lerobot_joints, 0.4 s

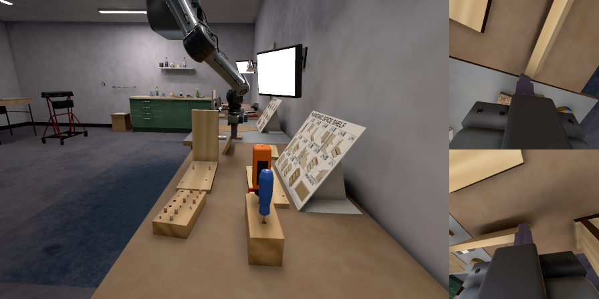R joints 30 32 -78 86 -49 -38 130, 319 -106 970, 1 17 -99, -18 -97 -16, 0. L joints 30 39 -79 89 -47 -33 37, 318 163 970, 0 -17 -99, -99 -16 3, 0. Torso joints 781. Base. Camera 350 -1232 1227, -7 96 -28, 100 8 2
{"right_j1.pos": 29.9, "right_j2.pos": 31.8, "right_j3.pos": -78.1, "right_j4.pos": 86.3, "right_j5.pos": -48.9, "right_j6.pos": -37.6, "right_j7.pos": 129.9, "right_grip.pos": 0, "left_j1.pos": 30.4, "left_j2.pos": 39.2, "left_j3.pos": -79.1, "left_j4.pos": 88.7, "left_j5.pos": -47.1, "left_j6.pos": -32.7, "left_j7.pos": 36.6, "left_grip.pos": 0, "t1.pos": 781.1, "forward.pos": 0.0, "left.pos": 0.0, "turn_left.pos": 0.0}

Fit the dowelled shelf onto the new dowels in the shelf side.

{"right_j1.pos": 26.9, "right_j2.pos": 34.6, "right_j3.pos": -79.4, "right_j4.pos": 92.7, "right_j5.pos": -46.9, "right_j6.pos": -40.7, "right_j7.pos": 131.4, "right_grip.pos": 0, "left_j1.pos": 27.2, "left_j2.pos": 42.2, "left_j3.pos": -80.1, "left_j4.pos": 95.1, "left_j5.pos": -44.7, "left_j6.pos": -35.6, "left_j7.pos": 37.4, "left_grip.pos": 0, "t1.pos": 780.2, "forward.pos": -0.1, "left.pos": -0.1, "turn_left.pos": 0.0}
